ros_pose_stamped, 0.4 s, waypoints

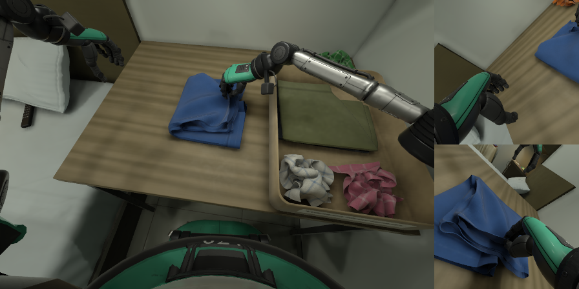R 578 -21 819, 11 12 -99, 24 96 14, 0, tips 13 51 119, 17 58 126, 3 55 126, -13 50 122, -28 52 109. L 563 335 930, -1 0 -100, -97 26 1, 62, tips 15 -8 125, 21 -85 125, 4 -86 126, -12 -86 122, -27 -88 110. Base. Head 2 52. Camera 138 3 1253, 49 3 -87, 4 -100 -1
right_pose: {position: {x: 0.5775, y: -0.0210, z: 0.8188}, orientation: {x: 0.123, y: 0.989, z: 0.066, w: 0.048}}
right_gripper: {position: 0.0000}
right_thumb: {thumb_x: 0.0130, thumb_y: 0.0512, thumb_z: 0.1195}
right_index: {index_x: 0.0171, index_y: 0.0585, index_z: 0.1257}
right_middle: {middle_x: 0.0029, middle_y: 0.0547, middle_z: 0.1256}
right_ring: {ring_x: -0.0126, ring_y: 0.0501, ring_z: 0.1217}
right_little: {little_x: -0.0276, little_y: 0.0520, little_z: 0.1093}
left_pose: {position: {x: 0.5632, y: 0.3348, z: 0.9296}, orientation: {x: 0.608, y: -0.794, z: -0.004, w: 0.002}}
left_gripper: {position: 0.0623}
left_thumb: {thumb_x: 0.0147, thumb_y: -0.0082, thumb_z: 0.1245}
left_index: {index_x: 0.0211, index_y: -0.0853, index_z: 0.1255}
left_middle: {middle_x: 0.0036, middle_y: -0.0858, middle_z: 0.1256}
left_ring: {ring_x: -0.0124, ring_y: -0.0862, ring_z: 0.1217}
left_little: {little_x: -0.0273, little_y: -0.0881, little_z: 0.1096}
base: {forward: 0.0000, left: 0.0000, turn_left: 0.000}
head: {pan: 0.041, tilt: 0.904}

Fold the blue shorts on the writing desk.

right_pose: {position: {x: 0.5807, y: -0.0217, z: 0.8193}, orientation: {x: 0.123, y: 0.989, z: 0.062, w: 0.049}}
right_gripper: {position: 0.0019}
right_thumb: {thumb_x: 0.0149, thumb_y: 0.0367, thumb_z: 0.1238}
right_index: {index_x: 0.0208, index_y: 0.0568, index_z: 0.1250}
right_middle: {middle_x: 0.0040, middle_y: 0.0570, middle_z: 0.1247}
right_ring: {ring_x: -0.0126, ring_y: 0.0576, ring_z: 0.1216}
right_little: {little_x: -0.0276, little_y: 0.0585, little_z: 0.1092}
left_gripper: {position: 0.0626}
left_thumb: {thumb_x: 0.0148, thumb_y: -0.0087, thumb_z: 0.1245}
left_index: {index_x: 0.0211, index_y: -0.0855, index_z: 0.1255}
left_middle: {middle_x: 0.0037, middle_y: -0.0860, middle_z: 0.1256}
left_ring: {ring_x: -0.0124, ring_y: -0.0865, ring_z: 0.1217}
left_little: {little_x: -0.0272, little_y: -0.0881, little_z: 0.1096}
